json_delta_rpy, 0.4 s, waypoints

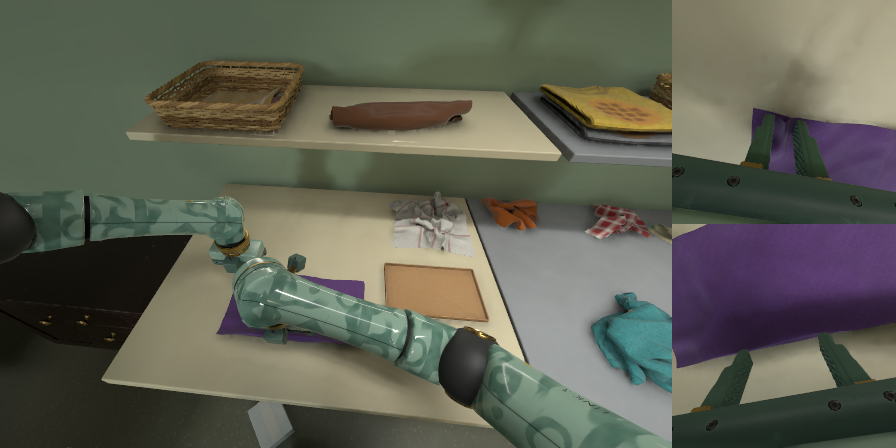R 344 123 882, 17 1 -99, 1 -100 0, 74. L 483 266 834, 1 -1 -100, 0 -100 1, 22. Base. Head 6 46. Camera 136 8 1405, 69 7 -72, 10 -99 0

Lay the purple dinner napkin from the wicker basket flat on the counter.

{"right": {"position": {"x": 0.3, "y": 0.1, "z": -0.2}}, "left": {"position": {"x": 0.3, "y": 4.1, "z": -1.5}, "grip": 0.26}}
